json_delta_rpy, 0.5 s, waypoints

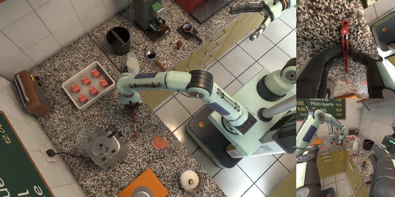R 406 -43 387, 30 93 -23, 95 -32 -6, 152, tips 0 -92 177, 15 90 178, -15 90 178. L 516 600 28, -13 8 -99, -49 -87 -1, 8, tips 0 16 175, 15 -15 176, -15 -15 176. Camera 177 732 1206, 26 -20 -95, -64 -77 -1

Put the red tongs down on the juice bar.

{"right": {"position": {"x": -0.2, "y": -0.1, "z": 0.2}}, "left": {"position": {"x": 0.2, "y": -0.2, "z": 0.4}, "rotation": {"roll": -0.1, "pitch": -0.1, "yaw": 0.0}, "grip": 0.03, "thumb": {"thumb_x": 0.0, "thumb_y": 2.6, "thumb_z": 0.0}, "index": {"index_x": 0.0, "index_y": -2.5, "index_z": 0.1}, "middle": {"middle_x": 0.0, "middle_y": -2.0, "middle_z": 0.4}}}
